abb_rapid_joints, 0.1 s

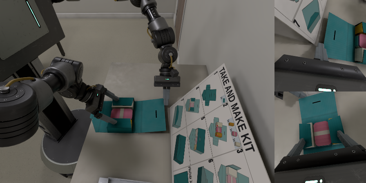R joints 85 4 -114 117 -66 -57 -7, 473 10 830, 59 29 -75, 44 -90 0, 110. L joints 87 30 -124 76 -14 16 -99, 655 152 807, 25 -61 -75, -91 -41 3, 0. Torso joints 705. Camera 766 -302 1397, -33 58 -74, 90 44 -5
T_ROB_R: MoveAbsJ [84.5,3.6,-113.5,117.4,-66.2,-57.0,-6.8], vmax, fine, tool0;
T_ROB_R: g_MoveTo 109.9;
T_ROB_L: MoveAbsJ [86.9,29.9,-124.3,76.1,-14.0,16.5,-98.6], vmax, fine, tool0;
T_ROB_L: g_MoveTo 0.0;
Set_torso [704.6];

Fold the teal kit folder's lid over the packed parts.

T_ROB_R: MoveAbsJ [84.2,3.7,-113.6,116.9,-65.5,-56.7,-7.8], vmax, fine, tool0;
T_ROB_R: g_MoveTo 110.0;
T_ROB_L: MoveAbsJ [87.8,30.0,-123.7,75.9,-15.6,19.4,-96.8], vmax, fine, tool0;
